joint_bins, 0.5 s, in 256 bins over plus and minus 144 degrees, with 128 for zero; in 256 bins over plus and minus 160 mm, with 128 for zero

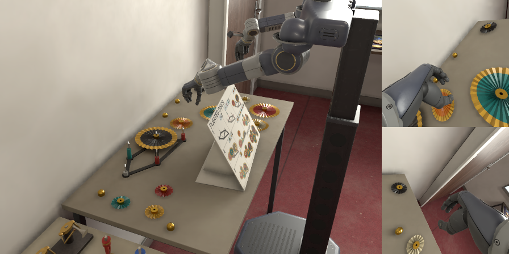R joints 83 83 -104 101 42 -72 87, 446 -479 1004, 0 0 -100, 55 -84 0, 27, tips 15 26 124, 24 68 125, 6 68 125, -10 40 66, -21 39 59. L joints -7 64 -90 54 35 -51 60, 569 -125 893, 0 0 -100, -95 33 0, 35, tips 15 -22 125, 23 -71 125, 6 -71 125, -10 -40 66, -21 -39 59. Torso joints 684. Base. Camera -91 1439 1735, 34 -79 -50, -92 -40 0

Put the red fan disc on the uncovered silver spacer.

128 128 128 128 128 128 128 73 128 128 128 128 128 128 128 128 128 128 128 128 128 128 128 125 131 128 140 127 118 134 92 128 128 128 128 128 128 128 128 128 128 128 128 128 128 128 128 128 128 128
